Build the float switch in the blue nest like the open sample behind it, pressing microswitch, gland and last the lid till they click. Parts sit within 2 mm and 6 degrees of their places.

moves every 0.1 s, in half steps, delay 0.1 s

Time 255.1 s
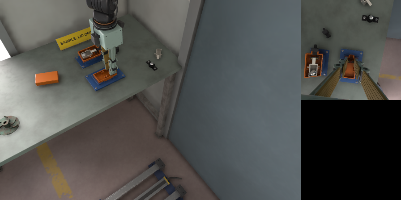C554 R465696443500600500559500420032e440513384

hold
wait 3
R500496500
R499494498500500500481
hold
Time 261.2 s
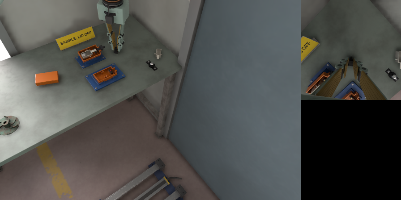C554 R468699485500600500596500472019e437540399

R502448465500516500500
R506446430498534501500
R511458397498552501500
R512482380497562503500
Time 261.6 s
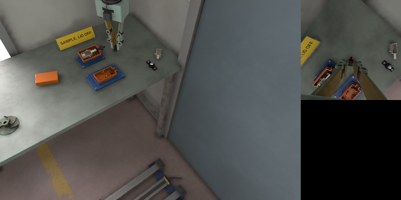C554 R468692481501600501593499464019e437528394

R511504376497564503500
R510510387494558502500
R507518421494540502500
R505524459494520502500
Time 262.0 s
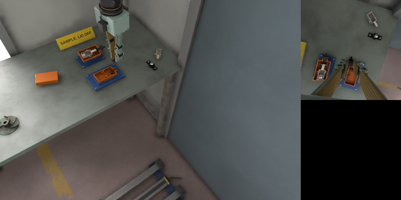C554 R471689454501600502566501425019e441513384

R501518486
R503508497497502500500
hold
R500500500
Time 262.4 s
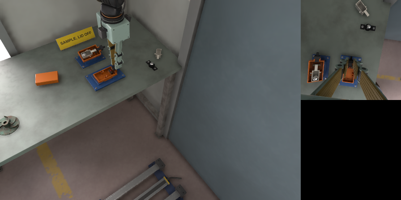C554 R471692448500600500559500419019e442514383

hold
hold
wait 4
R500502500
R500504500
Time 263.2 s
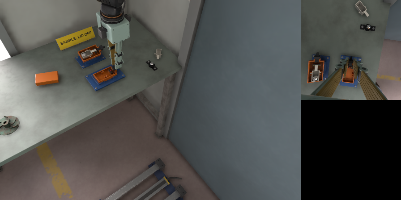C554 R471692448500600500559500419019e442513383

R500508500
R500508500
R500506500
hold
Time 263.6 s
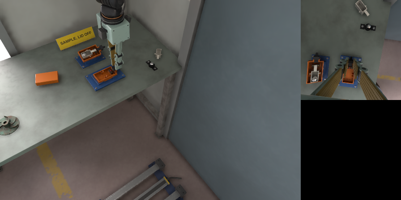C554 R471694448500600500559500419019e443514384

hold
R500508500
R500512500
R500512500
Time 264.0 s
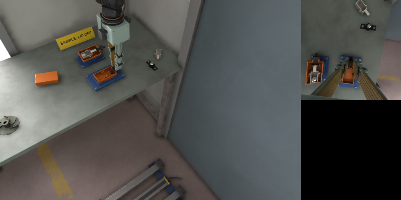C554 R471695448500600500559500419019e443515384

R500504500500500500512
hold
R500500500
hold
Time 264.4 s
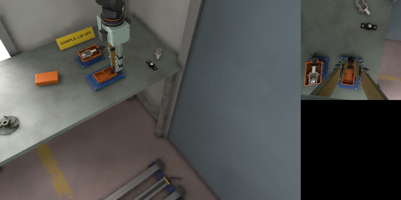C554 R471696449500600500559500419032e443516385

hold
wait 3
R497500497497500503500
R492500494494500508500
R485500489490500513500
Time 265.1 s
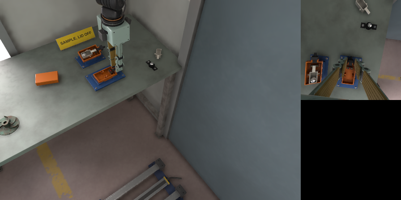C554 R471695448499600499559500419032e443516385

R481500487487500519500
R483498489489500517500
R488498492492500512500
R493500495495500507500
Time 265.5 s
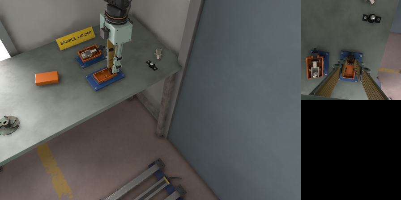C554 R468695446489599492559500419032e446520385

R497504500
hold
hold
hold
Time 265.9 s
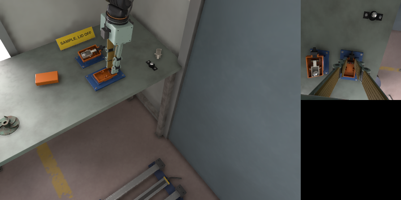C554 R467696445486598489559500419032e447521386

R500500500500500500468
hold
hold
hold
hold
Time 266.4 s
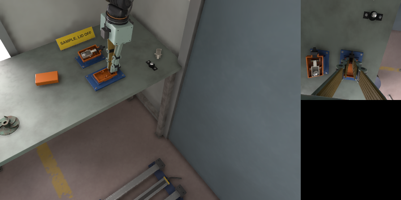C554 R467696445486598489559500419007e447521386

hold
hold
R499502498
R499506498
R499508498
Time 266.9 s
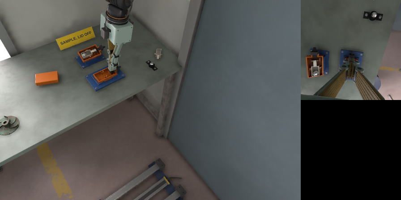C554 R467696445486598489559500419000e447521386

R500508500
R499512498
R499516498
R499518498
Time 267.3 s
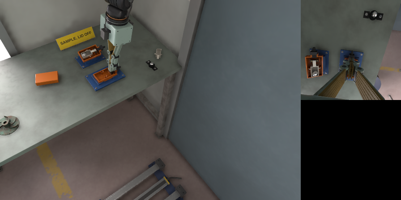C554 R467696445486599490559500419000e447522386

R499520498
hold
hold
hold
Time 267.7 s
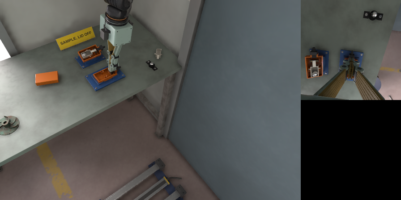C554 R467697445487599490559500419000e446521386

hold
R499514498
R500508500
R500502500
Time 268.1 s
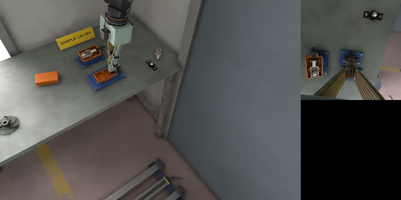C554 R467697445487599490559500419000e446522386

R501496502
R501484502
R505470503500502500538
R519462513500518500500
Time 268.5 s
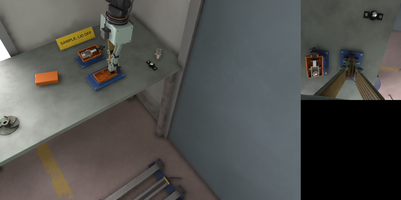C554 R467695445486598489559500419000e446521386

R532466523500538503500
R546476530498554504500
R552484534498564504500
R553494539499566506500
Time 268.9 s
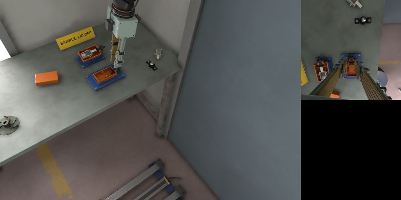C554 R473688449483598492538499408037e450519383

R555500538501566504500
R555500538503566503500
R553500539503566503500
R555500538504566502500
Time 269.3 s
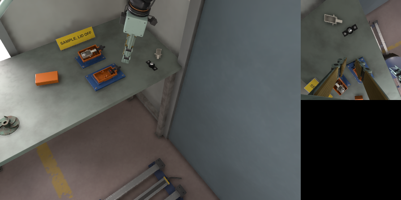C554 R484687457478598500491498400038e459525382

R556502539504566502500
R555500538507566502500
R556500539507566502500
R555502538506566501500
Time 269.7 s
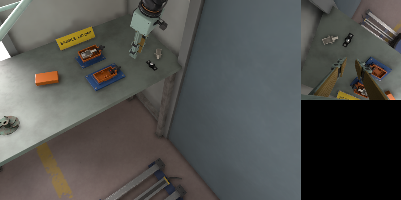C554 R496687465479597512446498416038e465528380

R555500538506566501500
R555500538506566501500
R555500538506566498500
R553504539506566498500
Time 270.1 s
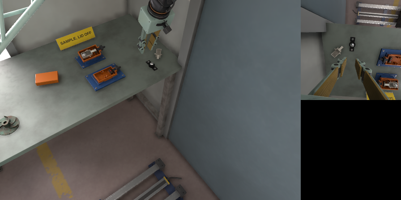C554 R507687473485596523413498451038e469531379

R553506539506566498500
R551510536506562498500
R543516532505554496500
R528526521503532495500
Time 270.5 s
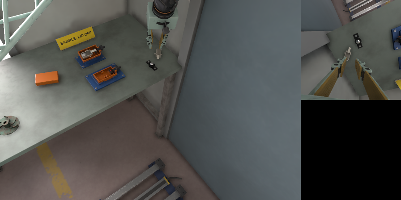C554 R517688480496596528400498491038e469534380

R516528513503512495500
R505518503
R500506500
hold
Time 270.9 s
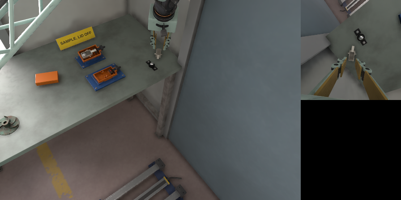C554 R523693484503595530401499511038e470538382

hold
hold
hold
hold
R498512501
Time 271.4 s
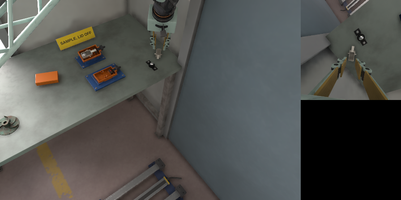C554 R523693483503595531401500510038e469538382

R498522501
R500526500
R500520500
R500510500
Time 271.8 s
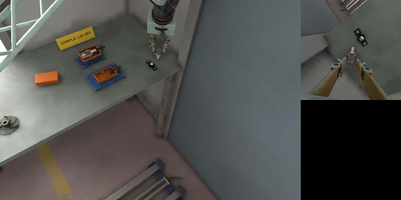C554 R522698484503595530401500510038e470540383

hold
hold
R500500500500500500484
hold
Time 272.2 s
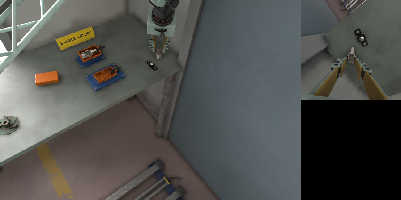C554 R522698484503595531401500510038e470541383

hold
hold
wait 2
R500484500500500500496
R497470497500498500500
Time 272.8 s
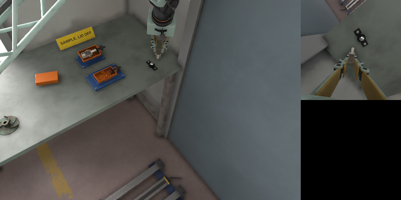C554 R522699484503595531401500510025e470541383

R481452487500484500500
R464452475498470501500
R449464464498456501500
R441480458497444503500
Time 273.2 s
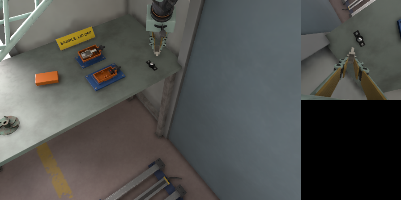C554 R519690481501595532400501500025e468533380

R436494457498436504500
R432498453497434505500
R432500453497432505500
R429502452495432504500
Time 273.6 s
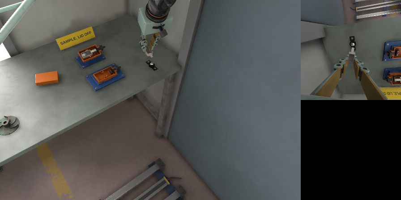C554 R506687472489595529409502458025e467526377

R429502452497432503500
R429502452497432503500
R431500451497430503500
R431500451495430504500
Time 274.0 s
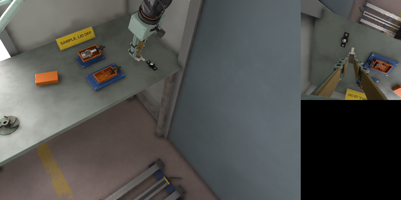C554 R491687462477595520439502421025e465523376

R431502451495432504500
R431502451497432503500
R429502452497432503500
R431500451496430501500
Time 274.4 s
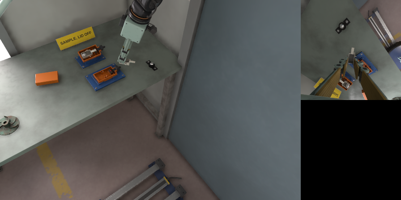C554 R477688452470595506484501401025e460520378

R431502451496430501500
R431504451496432501500
R436506455496436501500
R443512459496442501500
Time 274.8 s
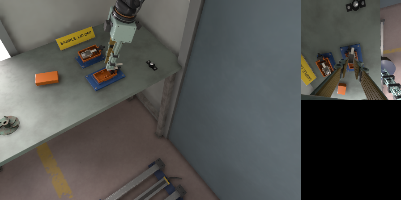C554 R463688442471595491533501406025e451517381

R458520472496460501500
R477528485497480500500
R492522494
hold
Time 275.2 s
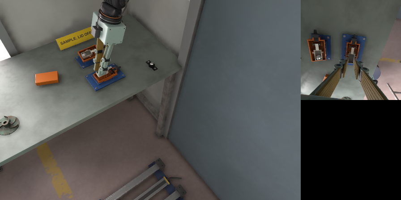C554 R454691436476595481559499419025e444518385

hold
hold
hold
hold
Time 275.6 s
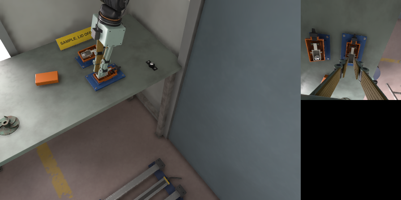C554 R454693436476595481559500420025e444519385

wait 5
R500502500
R500506500
R500510500
R500512500
R500512500
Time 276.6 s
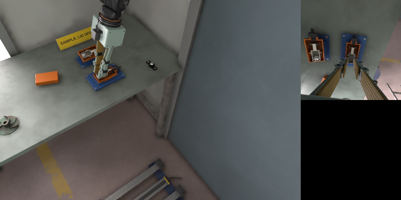C554 R454694436476595481559499420025e445520386

hold
hold
hold
hold
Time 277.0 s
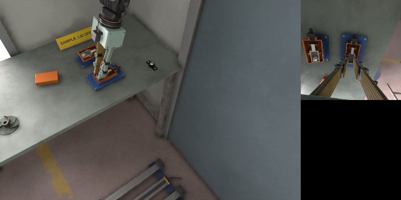C554 R454695436476595481559499420025e445521386

R500500500500500500510
hold
hold
hold
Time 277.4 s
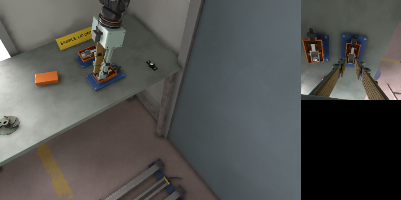C554 R454695436476595481559500420034e445520386

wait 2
R505488503
R516478507
R545474520505500496500
R578484534508500491500
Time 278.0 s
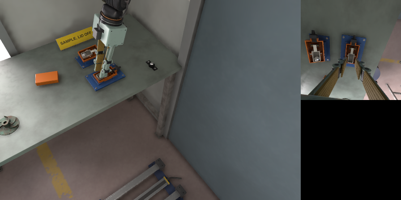C554 R456692437476595482559500420035e445519386

R601492543510500487500
R612498547511500485500
R616502549511500485500
R618502550511500483500
